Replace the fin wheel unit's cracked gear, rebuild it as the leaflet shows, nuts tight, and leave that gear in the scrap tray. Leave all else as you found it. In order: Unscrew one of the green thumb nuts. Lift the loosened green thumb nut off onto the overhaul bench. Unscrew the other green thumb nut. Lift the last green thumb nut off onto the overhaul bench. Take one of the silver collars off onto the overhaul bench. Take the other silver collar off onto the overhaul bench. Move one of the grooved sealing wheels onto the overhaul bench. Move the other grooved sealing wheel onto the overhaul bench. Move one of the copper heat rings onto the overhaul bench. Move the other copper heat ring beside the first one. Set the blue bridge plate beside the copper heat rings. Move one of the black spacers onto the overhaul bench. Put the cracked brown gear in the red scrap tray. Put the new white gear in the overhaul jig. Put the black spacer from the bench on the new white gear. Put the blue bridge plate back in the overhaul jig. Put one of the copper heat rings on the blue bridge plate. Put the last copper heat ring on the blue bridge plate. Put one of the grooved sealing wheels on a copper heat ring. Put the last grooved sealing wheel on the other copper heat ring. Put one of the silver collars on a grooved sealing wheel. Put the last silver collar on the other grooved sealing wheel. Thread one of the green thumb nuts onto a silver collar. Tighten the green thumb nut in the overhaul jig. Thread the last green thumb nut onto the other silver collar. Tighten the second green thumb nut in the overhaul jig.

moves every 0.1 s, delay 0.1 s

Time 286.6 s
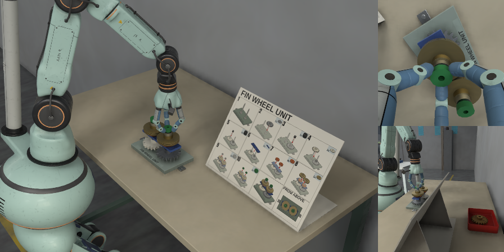C533 R486728601500600500410500544024t500480647i518510646m484511646e419611595

R499500500500559500500
R499500500500559500500
R500500500500558501500
R500500500500558501500
R499500500500559500500i486494494
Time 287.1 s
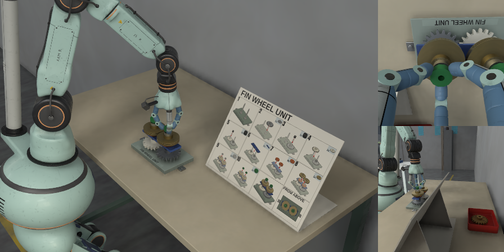C533 R486728601500600500496500600024t500480647i518510646m484510646e419611595

R499500500499559500500
R500500500500559500500
R500500500500559500500
R500500500500558500500
R500500501500559500500
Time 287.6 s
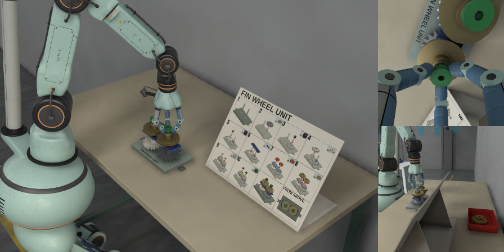C533 R485728600500600500588500548024t500480647i518510646m483510647e419611595

R500500500500558500500
R500500500500559500500
R500500500500559500500
R500500500500559500500
R501500500500558500500
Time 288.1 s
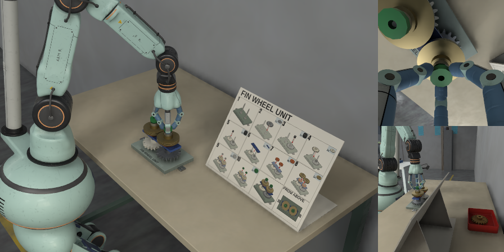C533 R485728601500600500583500444024t500480647i518510646m483510647e419611595

R501500500500558501500
R501500500500559500500
R500500500499559500500
R500500500499559500500
R501500500500559500500
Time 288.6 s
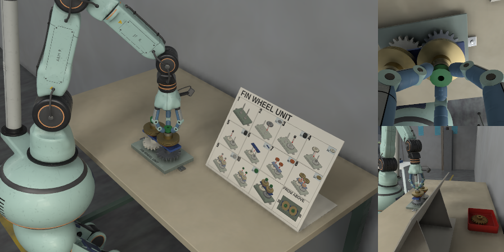C533 R485728601500600500488500401024t500480647i518510646m483510647e419611595

R500500500500559500500
R500500499500559500500
R500500499499554500500
R500500500499534500500
R500500500500512500500
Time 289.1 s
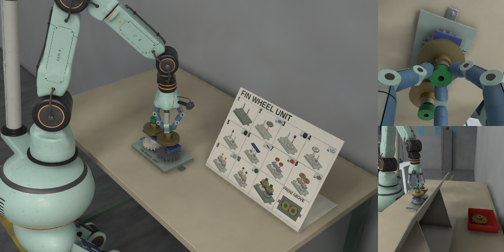C533 R485728601500600500407500463024t500480647i517510646m483510647e419611595

hold
hold
R500500499500499500500t500506498i493496497m507495497
R500500499500495500500t500501500i499500500m501500500
R500500500500484500500t500498500i502501500m498501500
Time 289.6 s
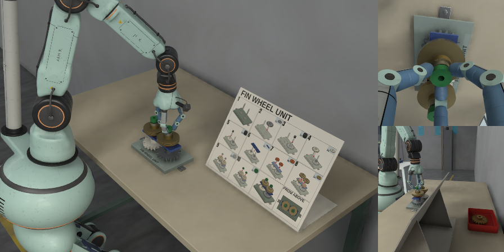C533 R485728601500600500404500473024t500480647i517510646m483510647e419611595

R500500500500472500500t500496500i504502500m497502500
R500500500500458500500t500493499i507503499m494504499
R500500500500447500500i506503500m494504499
R500500500500442500500i503501500m497502499
R500500500500441500500t500499500m499501500
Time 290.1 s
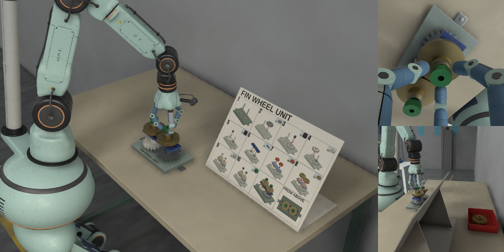C533 R485728601500600500437500422038t500473647i523514646m477513646e419611595

R500500500501441500500
R500500500501441500500
R500500500500441500500
R500500500500441500500
R500500500500441500500
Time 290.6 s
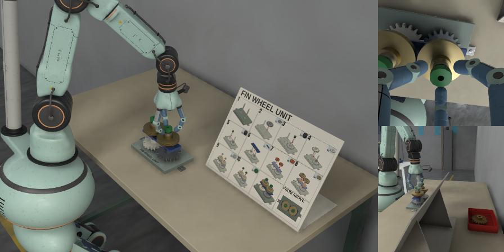C533 R485728601500600500541500409040t500472646i524514646m476514646e419611595

R500500499500441500500
R500500500501441500500
R500500500501445500500
R500500500500465500500
hold
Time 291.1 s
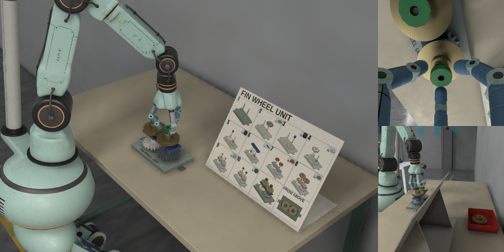C533 R485728601500600500600500494040t500472646i524514646m476514646e419611595

R500500500500498500500
hold
hold
Rt500505500i496498500m504498500
hold
Rt500505500i496498500m504498500
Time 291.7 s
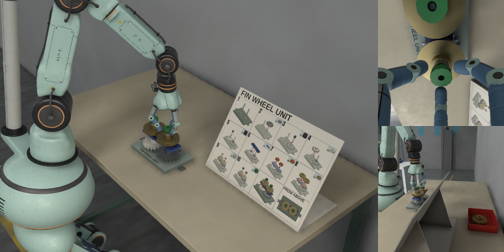C533 R485728600500600500600500505038t500473647i524513646m476514646e419611595

Rt500505500i496498500m504498500
Rt500505500i496498500m504498500
Rt500502500i496498500m504498500
Rt500499500i501500500m502499500
R501500500500502500500t500509496i490494495m510494495
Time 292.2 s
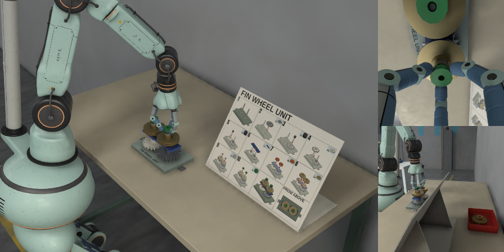C533 R485728601500600500600500505027t500479647i519511647m481511647e419611595

R500501500500510501500t500517492i480489489m519489489
R500500500500520501500t500520490i477487486m522487486
R500500500499534500500t500515493i481490490m517489490
R500500500499546500500
R500500500500551500500t500516492i481489489m518489489
